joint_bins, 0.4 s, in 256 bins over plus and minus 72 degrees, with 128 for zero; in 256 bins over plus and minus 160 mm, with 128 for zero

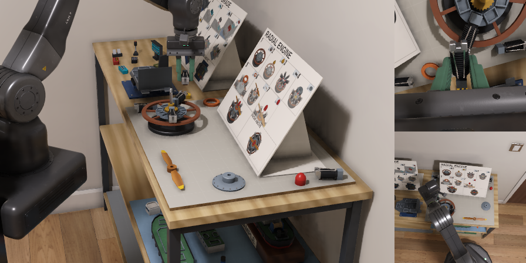R joints 16 46 72 0 62 -42, 588 -223 135, 0 0 -100, -42 91 1, 25. Torso joints 463. Base. Camera -1056 -923 836, 83 33 -44, 38 -93 1

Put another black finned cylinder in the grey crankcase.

131 126 132 127 126 76 39 128 128 128 128
